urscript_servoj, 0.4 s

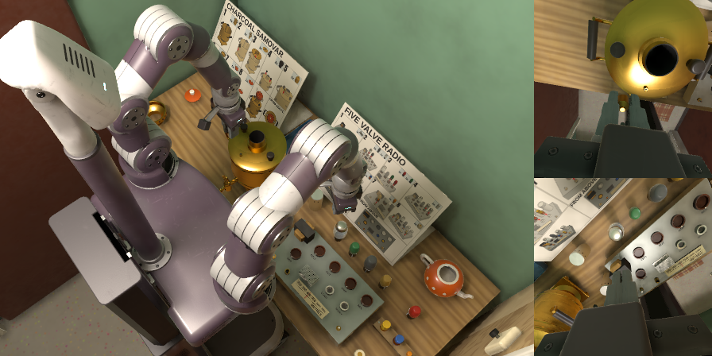R joints -8 21 39 99 0 22 37, 398 -140 259, -1 0 -100, -50 -87 0, 1. L joints 5 -4 48 116 -3 19 -2, 310 215 304, 1 2 -100, 1 -100 -2, 15. Torso joints 880. Base. Camera -80 -465 1483, 28 37 -88, 78 -62 -2
servoj([-0.1404, 0.3604, 0.6833, 1.7216, 0.0083, 0.3834, 0.6535]) # right
rq_move(252) # right
servoj([0.0880, -0.0661, 0.8408, 2.0255, -0.0574, 0.3321, -0.0286]) # left
rq_move(213) # left
set_torso([0.880])
set_base([0.000, 0.000, 0.0000])

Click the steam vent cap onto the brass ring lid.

servoj([-0.1406, 0.3577, 0.6846, 1.7245, 0.0100, 0.3807, 0.6521]) # right
rq_move(240) # right
servoj([-0.0604, 0.0348, 0.9108, 1.9665, -0.0027, 0.2198, 0.0685]) # left
rq_move(254) # left
set_base([0.000, 0.000, -0.0002])
